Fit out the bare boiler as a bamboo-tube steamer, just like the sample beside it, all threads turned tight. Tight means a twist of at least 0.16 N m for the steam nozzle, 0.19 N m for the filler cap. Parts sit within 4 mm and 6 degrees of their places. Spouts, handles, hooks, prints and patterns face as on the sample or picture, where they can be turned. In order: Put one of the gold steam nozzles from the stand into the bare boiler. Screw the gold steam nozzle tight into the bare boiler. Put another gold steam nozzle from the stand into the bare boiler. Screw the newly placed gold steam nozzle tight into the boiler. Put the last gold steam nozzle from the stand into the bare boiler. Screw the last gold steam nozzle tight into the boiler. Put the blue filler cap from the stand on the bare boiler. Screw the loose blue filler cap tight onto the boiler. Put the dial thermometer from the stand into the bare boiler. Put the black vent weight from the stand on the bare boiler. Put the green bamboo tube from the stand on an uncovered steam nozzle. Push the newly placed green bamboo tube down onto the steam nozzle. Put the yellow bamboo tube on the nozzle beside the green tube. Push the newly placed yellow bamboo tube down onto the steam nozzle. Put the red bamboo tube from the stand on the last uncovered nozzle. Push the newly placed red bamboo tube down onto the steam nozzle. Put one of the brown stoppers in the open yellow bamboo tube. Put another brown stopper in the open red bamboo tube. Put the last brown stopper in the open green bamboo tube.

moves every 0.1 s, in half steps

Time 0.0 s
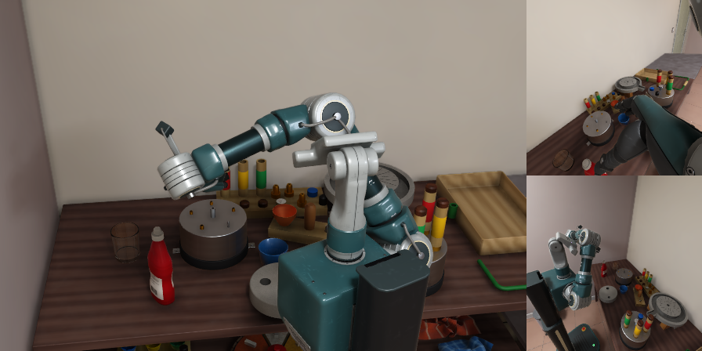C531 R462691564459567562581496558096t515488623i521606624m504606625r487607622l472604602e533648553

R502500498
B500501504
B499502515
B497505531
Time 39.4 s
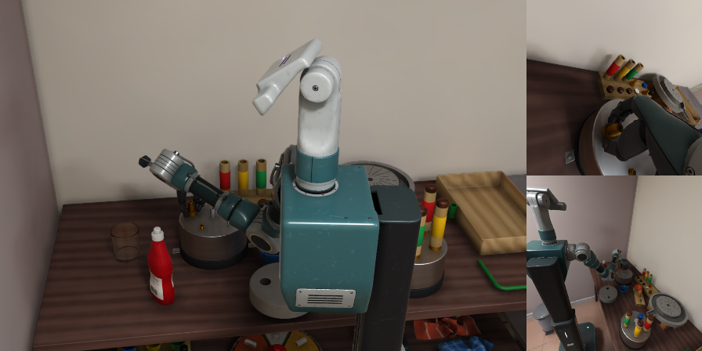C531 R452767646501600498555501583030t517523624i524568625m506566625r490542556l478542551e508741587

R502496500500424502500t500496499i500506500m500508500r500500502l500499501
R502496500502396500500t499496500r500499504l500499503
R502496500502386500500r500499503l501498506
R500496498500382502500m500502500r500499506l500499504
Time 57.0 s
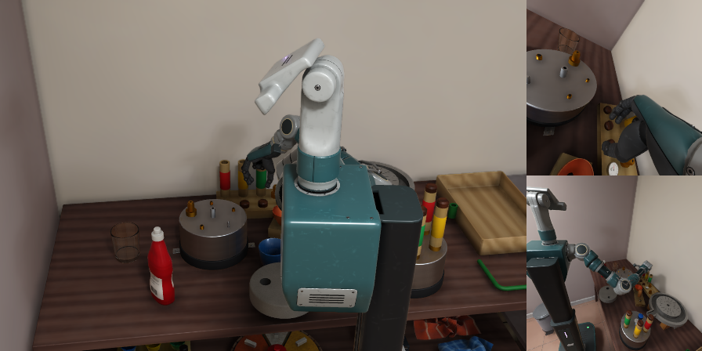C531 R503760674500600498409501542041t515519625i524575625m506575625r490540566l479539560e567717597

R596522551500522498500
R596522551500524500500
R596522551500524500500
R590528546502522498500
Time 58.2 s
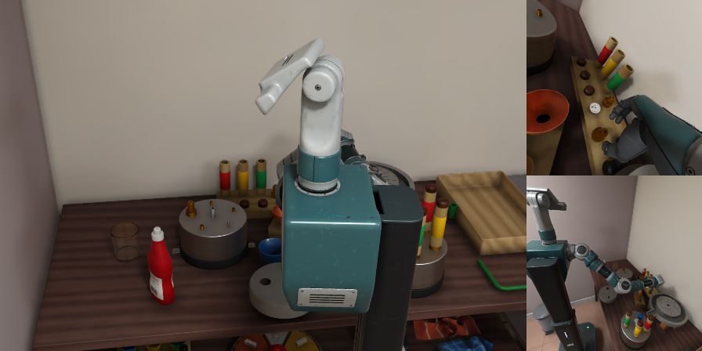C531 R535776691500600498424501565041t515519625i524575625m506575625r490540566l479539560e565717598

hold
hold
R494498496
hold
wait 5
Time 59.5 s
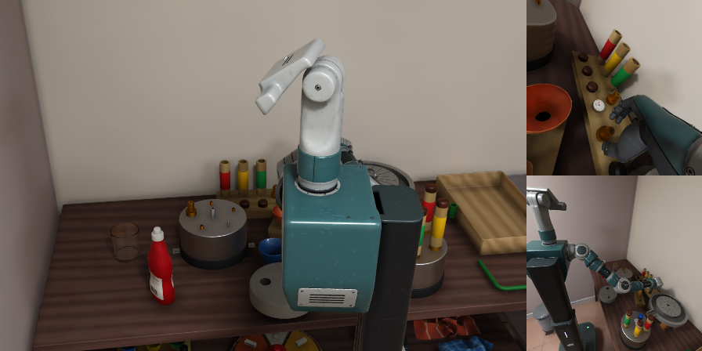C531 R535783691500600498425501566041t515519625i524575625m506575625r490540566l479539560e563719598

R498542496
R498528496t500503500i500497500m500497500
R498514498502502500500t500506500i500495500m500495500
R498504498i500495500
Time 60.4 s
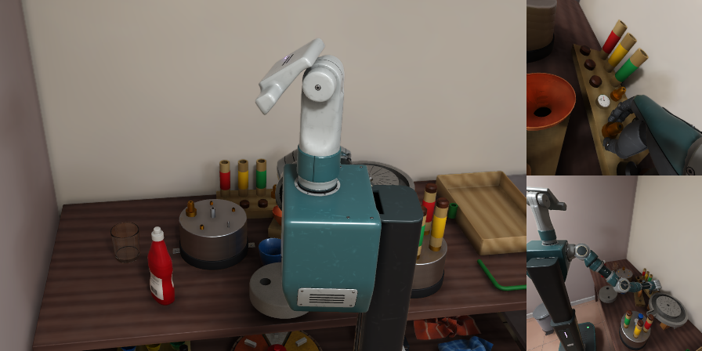C531 R535788691499600499425501566027t515525625i524567626m506566626r490540566l479539560e560721598

Rt501511497i499496499m500497498r500501498l500501498
Rt501517495i499494498m500495497r500500497l501500497
Rt501515496i499493498m500494498l501500497
Rm500493498r500500497l501500497
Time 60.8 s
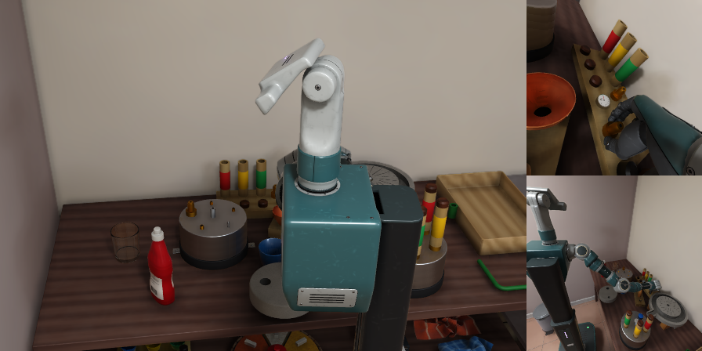C531 R535789691500600498425501566024t515528624i524567625m506567625r490540563l479539557e560721598

Rr500500497
Rl500500498
Rr500500497l500500498
hold
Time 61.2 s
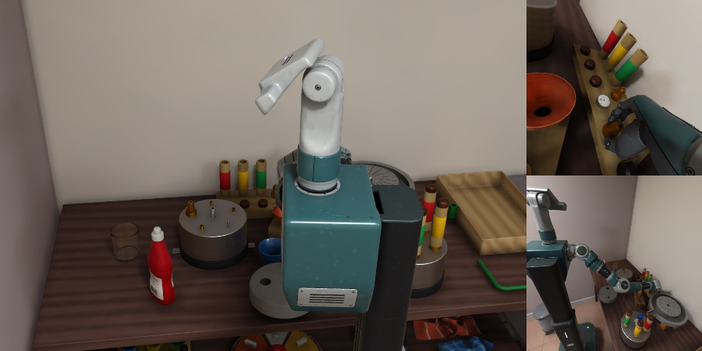C531 R535789691500600498425501566024t515528624i524567625m506566625r491540560l479539554e560721598

R496486496500496500500r500501497l500501498
R494468494500490500500
R480454489500480500500
R463452480500470500500r499501499l500501499
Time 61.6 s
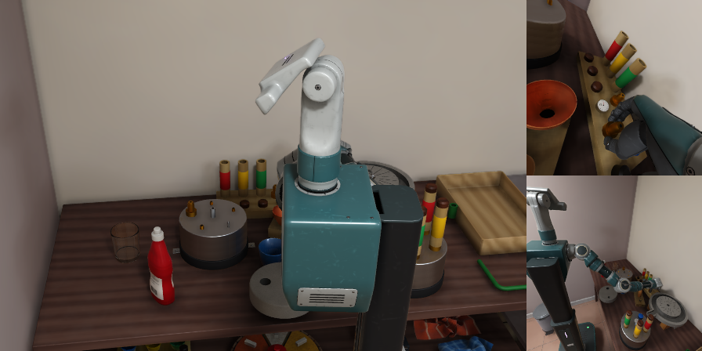C531 R533783690500600498419501559024t515528624i524567625m506566625r491541558l479540552e561720599

R443458471500464500500
R431464467500462500500
R426468464500462500500r500501499l500501499e489490514
R426468464500462500500
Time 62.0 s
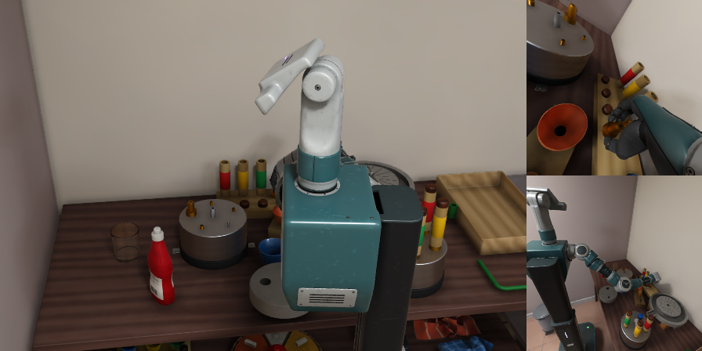C531 R519776684500600499407500536024t515528624i524567625m506566625r490542557l478542551e561719600

R428468463500462500500
R428468463500462500500
R426468464500462500500
R426468464498462500500
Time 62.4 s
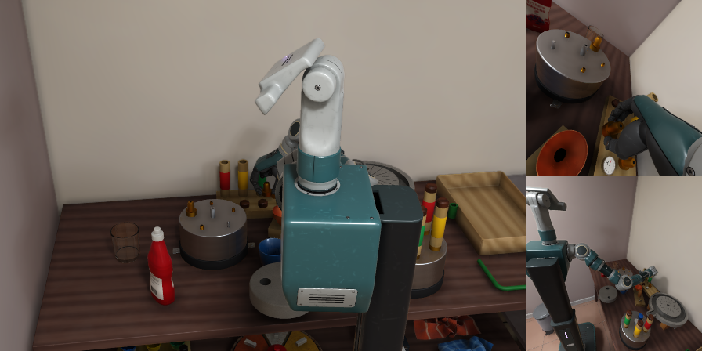C531 R505770677500600499401500510024t515528624i524567625m506566625r490542556l478542551e559717602

R428470465498462500500
R428470465500462500500
R428470465500464502500
R428468463500464500500
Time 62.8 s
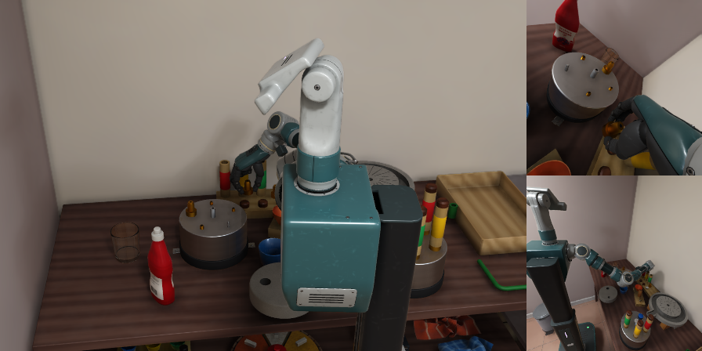C531 R491764671500600499401500484024t515528624i524567625m506566625r490542556l478542551e553715606

R428468463500462500500
R428468463500462500500
R430470465498462502500
R430468465498462502500
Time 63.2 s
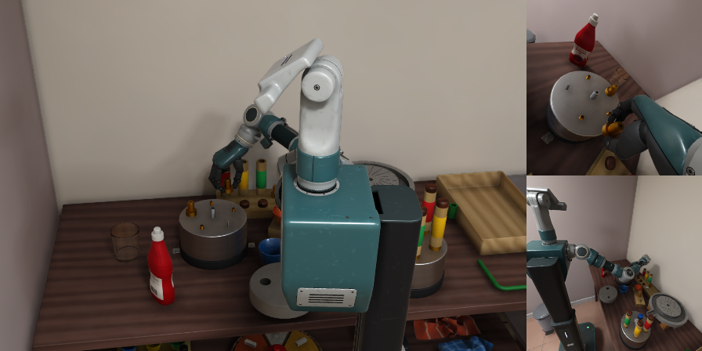C531 R476758664500600498409500459024t515528624i524567625m506566625r490542556l478542551e545712611

R433478467500462500500
R441494469500464500500
R459512476500470500500
R481526487500480500500
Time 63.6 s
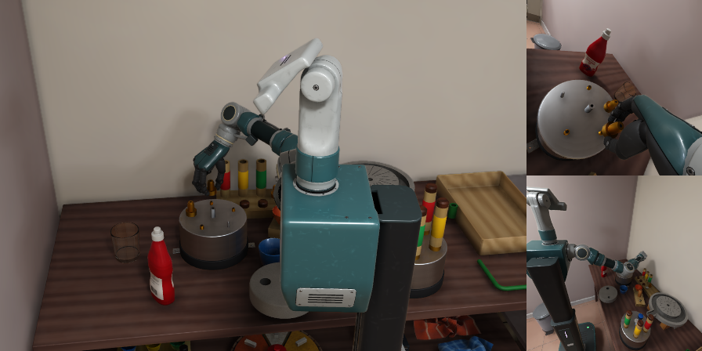C531 R465758659501600499421500439024t515528624i524567625m506566625r490542556l478542551e535708615

R496526494500490500500e480494505
R502514496
hold
hold
hold
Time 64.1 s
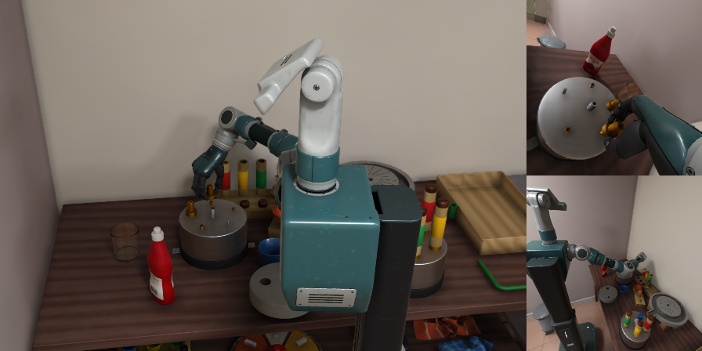C531 R465761659501600498423500437024t515528624i524567625m506566625r490542556l478542551e533708616

hold
R504498496
R506498496
hold
hold
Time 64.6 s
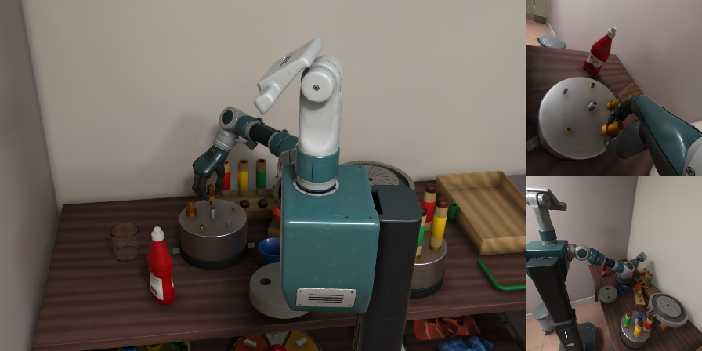C531 R466761659501600498422500437024t515528624i524567625m506566625r490542556l478542551e533708616

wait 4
R502506496500500502500
R502516496
R502520496
R502516496
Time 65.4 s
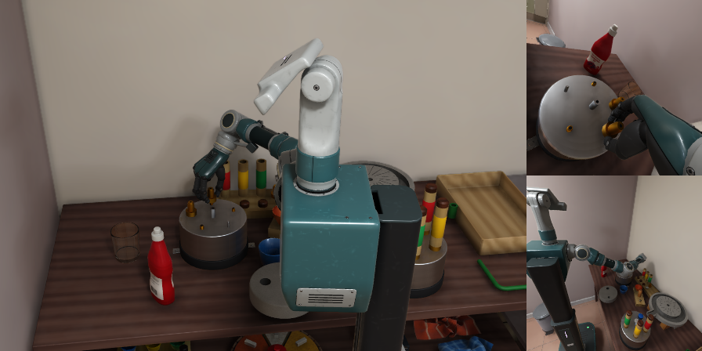C531 R466764659500600498422499437024t515528624i524567625m506566625r490542556l478542551e533709615

R502514496
R502512496
R502506496t502513497m499492497r500501499
R502502496
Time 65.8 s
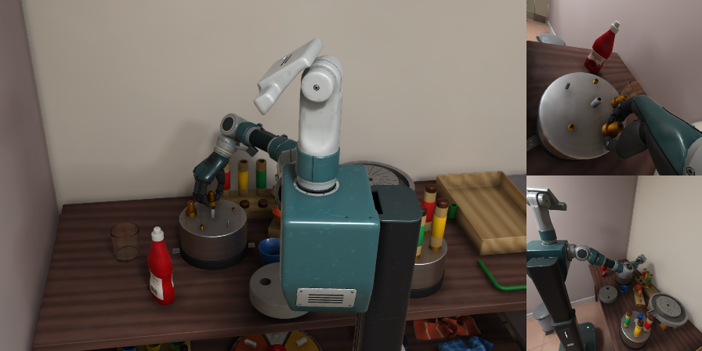C531 R466766659500600498423499437024t515527624i524566625m506566625r490542556l478542551e532710615

hold
hold
R502502496500538500500t502516496i499493499
R502500496500578500500t502518495i499492498m500492496
R506500496500604500500m500493497
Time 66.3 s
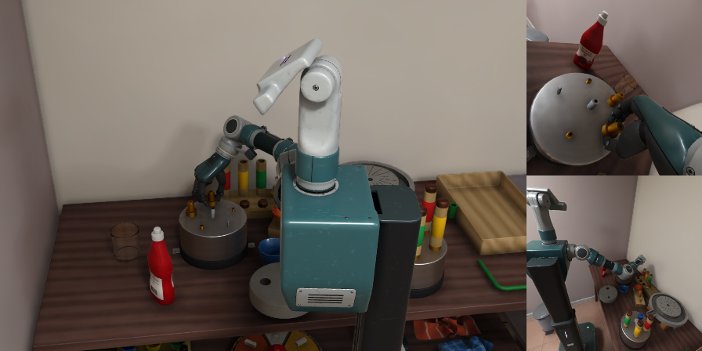C531 R466766659500600498410500457024t516527624i524566625m506565624r490543556l478542551e539713612

R506500498500610500500m500492497
R504498498500612502500e557554443
R504498498500610502500e535556444
R502498498500610502500
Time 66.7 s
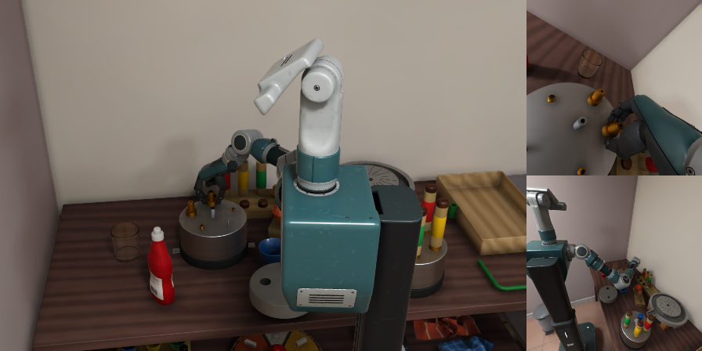C531 R466767659500600498405501530024t515528624i524567625m506567625r490543556l478542551e551723601

R502500498500608500500
R502500496500610500500
R502500498500614500500
R500500498500618500500
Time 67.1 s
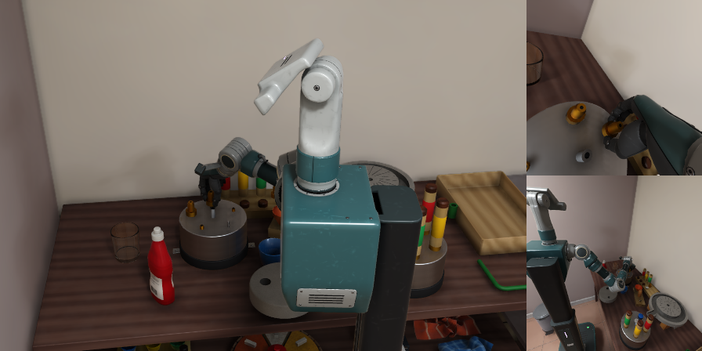C531 R466767659500600498452502588024t516528624i524567625m506566625r490543556l478542551e547733594

R500500498500620498500
R502500498500620498500
R502500498500620498500
R502500498500614498500
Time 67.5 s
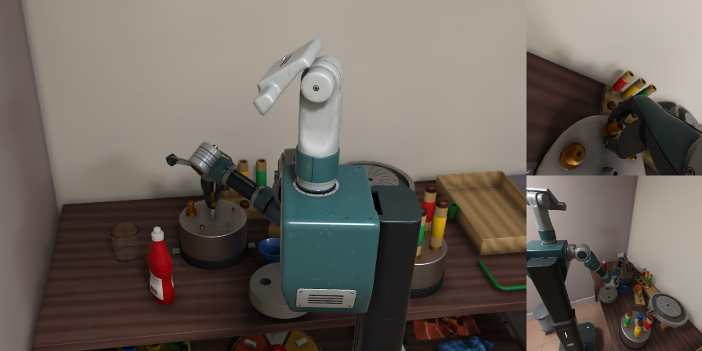C531 R466767658499600498531502595024t516528624i524567625m506566625r490543556l478542551e526740590

R502500498500602498500
R502500498500574498500t500509498i499495499m500495498
R502500498500538500500t501500500i500501500m500499500
R504500498498512500500t500499500m500501500
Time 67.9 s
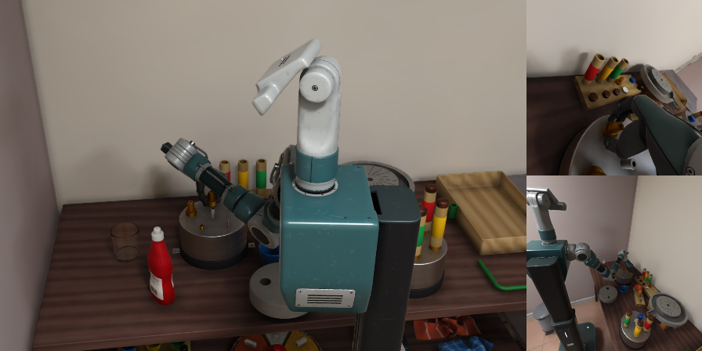C531 R465767658500600499575501566025t515527624i524567625m506566625r490543556l478542551e509738590

Rt501499500i500502500m500502500
R502500498500482500500t500499500i500502500m500503500
R502498500502448500500t500498500i500503500m500503500e558506507
R504496500502418500500t500494500i500505500m500505500r500499504l500498502
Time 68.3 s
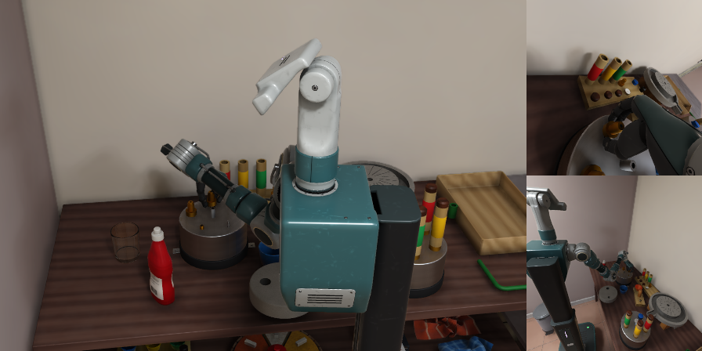C531 R465767658500600498566501575030t516525625i524569625m506569625r490543556l478542551e513739590

R504494500500400500500t499495500l500499503
R502494500500392502500r500498507l501498506
R500496500500390502500i499501500r500499504l500500504e610480511
R500496500502390502500l500500502
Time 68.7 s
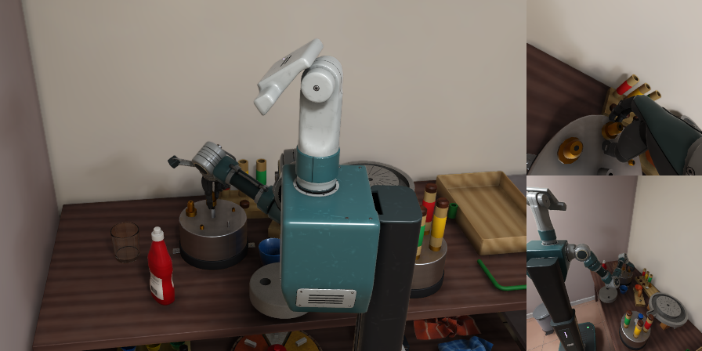C531 R466767659501600498501502600039t515520625i524574625m506573625r490541562l479540556e534738591

R502494500502390502500r500500502l500500502
R502496500502390502500
R500496500502392502500r500500502
R498496500500392502500r500500502l500500501
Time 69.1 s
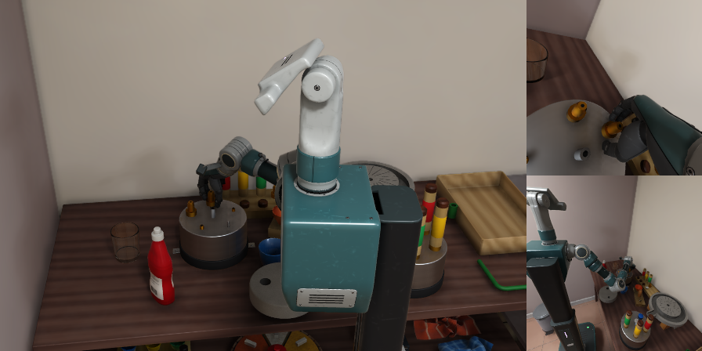C531 R466767659501600498432502573039t515520625i523574625m506573625r490541564l478540558e550729596

R498496498500392502500e512446545
R498496498500392502500
R498498498500392502500l501499501
R498496498500390502500
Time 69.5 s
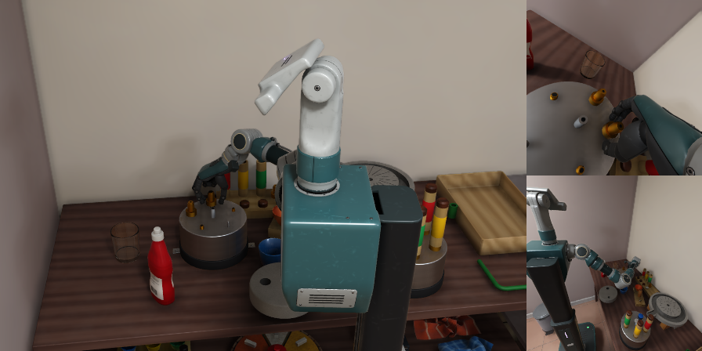C531 R466767659501600498400501508039t515520625i523574625m506573625r490541566l478540559e549719605

R498498496500390502500
R498498494502392502500
R498498494502398500500
R500496496502404500500t500505500i500496501m500497501
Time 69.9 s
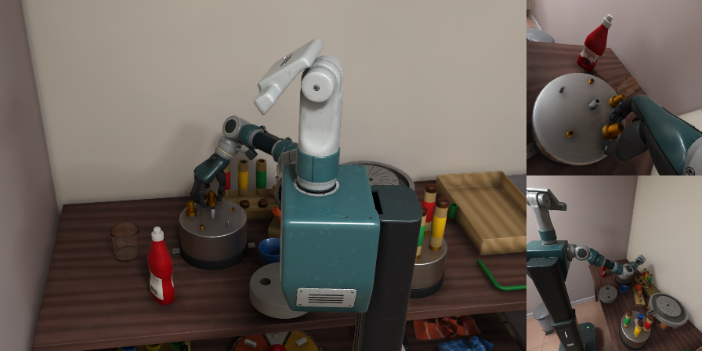C531 R465767659500600499421499438039t515520625i523574625m506573625r490541566l479539559e533710615

R502496498500414500500m500496501
R504496496500430500500t500505500i500495500m500496500
R504496494500460500500t500505500i500493500m501495500
Rt500499500i500493500m501495500
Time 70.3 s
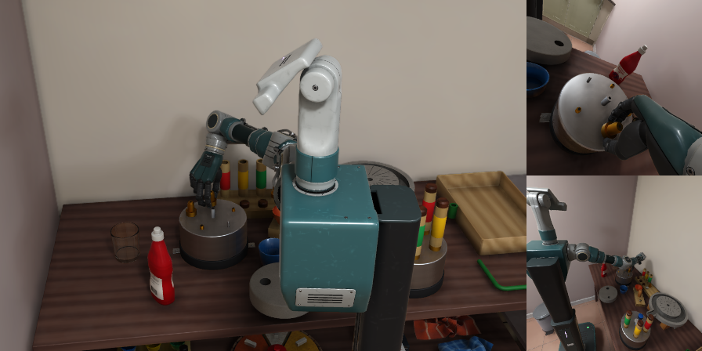C531 R465766659500600498459498409029t515525625i523568626m506569625r490541566l479539559e516704618

Ri500494500m500495500
Ri500499499m500494500
Rm500494500
R504500496502518500500t500507499i500493499m500498499
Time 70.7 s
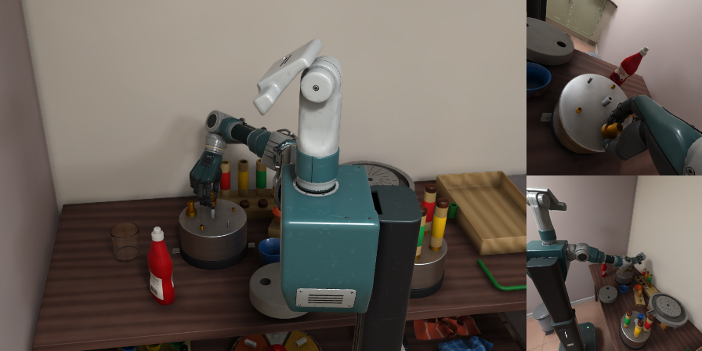C531 R465766659500600498459498409027t515523625i524566626m507563626r490541566l479539559e516704618

R504500496500544500500t501514497i499490498m499495497r500500498l500500498
R506498494500568500500t501520495i498487497m499493496r500500497
R504498496500586500500t503519495m500492496l501500497
R504498496500600500500t505519495i498488496m500492497r500500497
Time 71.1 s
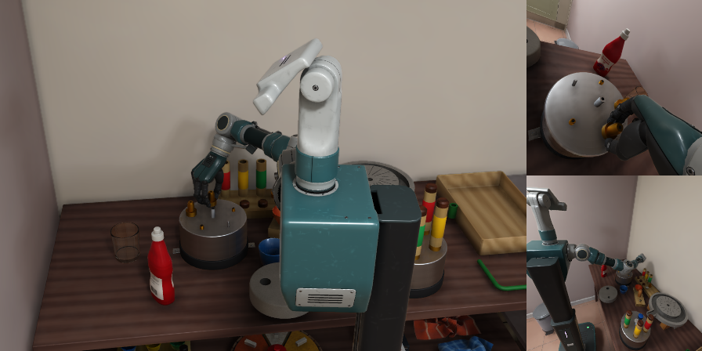C531 R465767659501600499427499432022t512526624i524563626m506562625r490541563l479539557e531708616

R504496498500608502500r500500497l501501497
R506496498500608502500t506519495i498488496
R506496498500608502500r499500497l500500498
R504496498500606502500i498487496l500500498e558532457
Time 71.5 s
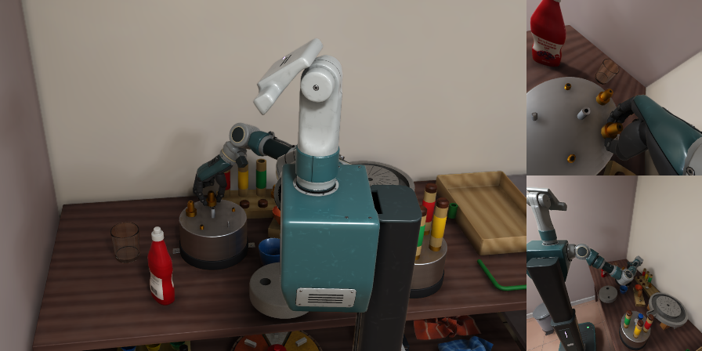C531 R466767659501600498400501498022t513526624i524564626m506563625r490540560l479540554e549716607

R504496498500602502500r500501497l500500498
R504496496500600502500
R504496496500602500500r500501498l500501498
R502496496500608500500e471552469
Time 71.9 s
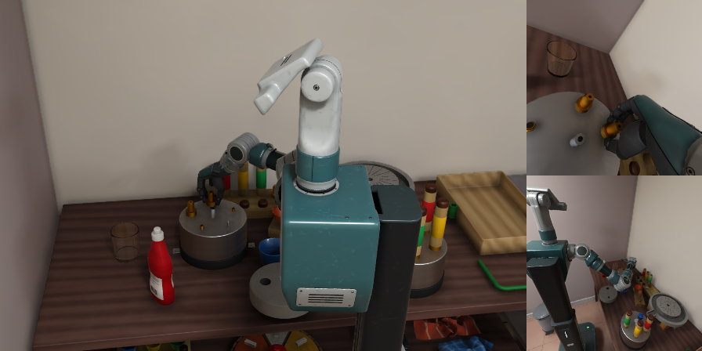C531 R466767660500600498422501563022t514527624i525564626m506563625r490541557l479540552e555722601

R502498496500610500500
R502498496500610500500t505518495i497485495r499501499l500501499
R502498498500610500500
R500498498500612500500
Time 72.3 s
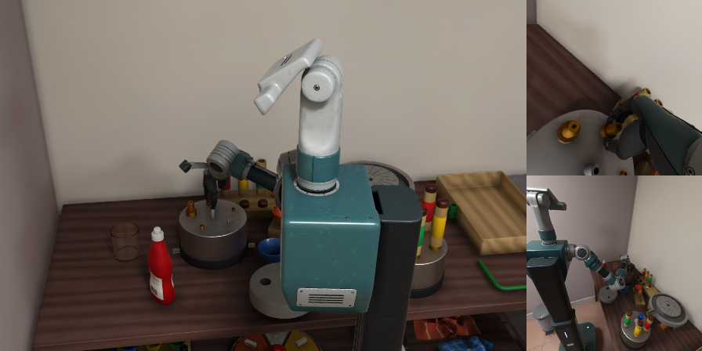C531 R466767660500600498486502599022t515526624i525564626m506562625r490542556l478541551e542733595

R500498498500612500500e392522501
R500498498500610500500m500495498r500501500
R500498498500600498500
R500498496500588498500t504518496i497489497
